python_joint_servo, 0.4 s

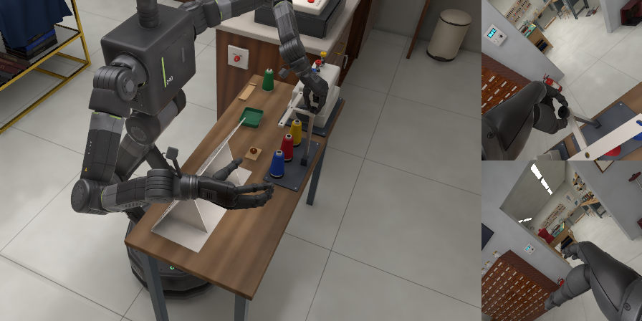R joints 12 48 19 109 -94 45 -121, 502 -353 487, 46 88 -7, 89 -46 6, 96, tips 15 -12 123, 21 106 124, 4 106 125, -13 107 122, -28 104 102. L joints 106 52 -115 113 -124 55 -111, 502 207 290, 4 1 -100, -99 10 -4, 10, tips 7 -29 125, 24 -63 126, 7 -45 69, -10 -42 62, -22 -41 56. Torso joints 386. Base. Camera 748 -1006 1240, -28 64 -71, 91 42 3
right.servo_j([0.211, 0.843, 0.329, 1.895, -1.637, 0.778, -2.118])
right.gripper.move(0.096)
right.move_thumb(0.015, -0.012, 0.123)
right.move_index(0.021, 0.106, 0.124)
right.move_middle(0.004, 0.106, 0.125)
right.move_ring(-0.013, 0.107, 0.122)
right.move_little(-0.028, 0.104, 0.102)
left.servo_j([1.849, 0.909, -2.009, 1.977, -2.169, 0.968, -1.933])
left.gripper.move(0.010)
left.move_thumb(0.007, -0.029, 0.125)
left.move_index(0.024, -0.063, 0.126)
left.move_middle(0.007, -0.045, 0.069)
left.move_ring(-0.010, -0.042, 0.062)
left.move_little(-0.022, -0.041, 0.056)
torso.move(0.386)
base.move(0.000, 0.000, 0.000)

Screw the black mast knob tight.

left.servo_j([1.848, 0.909, -2.010, 1.977, -2.169, 0.967, -1.934])
left.gripper.move(0.003)
left.move_thumb(-0.001, -0.032, 0.124)
left.move_index(0.031, -0.058, 0.126)
left.move_middle(0.007, -0.045, 0.068)
left.move_ring(-0.010, -0.042, 0.063)
left.move_little(-0.021, -0.041, 0.056)
